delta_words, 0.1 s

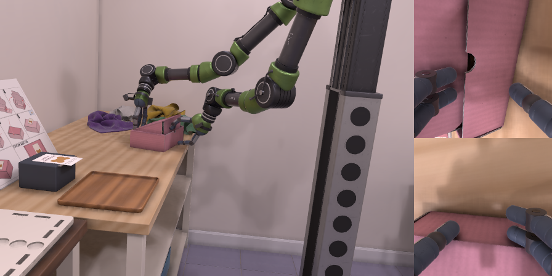R -271 344 1620, -9 99 -8, 12 10 99, 47, tips 0 -33 145, 12 31 147, -12 32 147. L -96 355 1569, -83 50 24, 48 87 -14, 53, tips 0 35 145, 12 -35 146, -12 -34 147. Base. Camera 414, 2 22 97, 100 -8 0

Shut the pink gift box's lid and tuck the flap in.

R right 6 up 39 near 5 cw 2 tipleft 4 open 1t500500500i500500499m500500500 L right 0 tipaway 0 open 1t500500500i500500500m500499500 B500500500
